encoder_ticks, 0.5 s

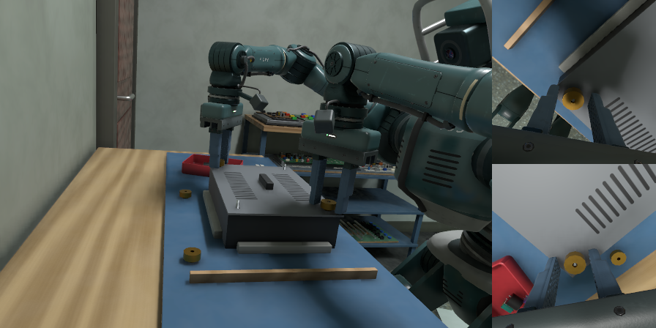R joints 119 19 -114 73 -59 86 79, 530 -103 87, 0 0 -100, 53 85 0, 37. L joints 109 40 -87 112 -71 98 -72, 388 136 87, 0 0 -100, 57 -82 0, 37. Torso joints 249. Base. Camera 648 643 272, -22 -94 -24, -97 20 10
3408,2259,748,2877,1373,3032,2950,37,3288,2506,1055,3325,1240,3166,1230,37,249,0,0,2048

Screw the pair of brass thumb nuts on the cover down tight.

3401,2261,760,2876,1363,3039,2789,0,3297,2507,1042,3322,1246,3158,1390,0,249,0,0,2048
